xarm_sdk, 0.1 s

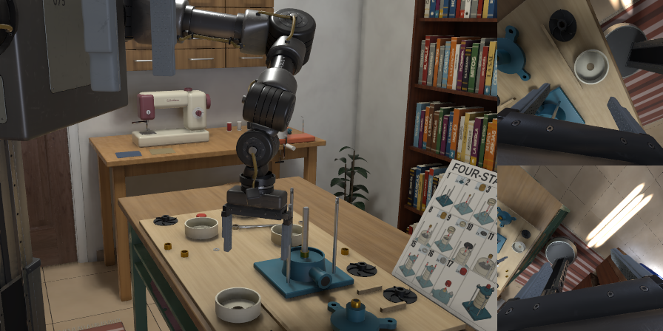R 425 -435 536, 0 0 -100, 0 -100 0, 110. L 413 120 134, -1 -4 -100, -99 12 0, 108. Base. Camera 622 -880 579, -21 94 -26, 98 22 0
right.set_servo_cartesian([425.4, -434.8, 536.4, 180.0, 0.0, 0.0])
right.set_gripper_position(850)
left.set_servo_cartesian([413.3, 120.1, 133.9, 179.8, -2.1, -96.6])
left.set_gripper_position(834)
base.move(0.0, 0.0, 0.0)

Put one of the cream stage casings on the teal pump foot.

right.set_servo_cartesian([425.2, -434.5, 536.5, 180.0, -0.1, 0.0])
left.set_servo_cartesian([393.7, 88.2, 105.1, 180.1, 0.1, -96.1])
base.move(-0.1, 0.0, 0.0)
